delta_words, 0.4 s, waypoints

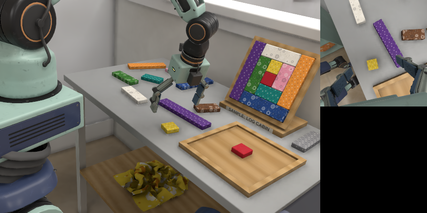R 83 441 900, -14 95 28, 89 -1 46, 138. Base. Camera 521, 4 44 90, 100 -8 0

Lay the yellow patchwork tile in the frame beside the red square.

R left 2 down 3 near 3 tipaway 0 close 40
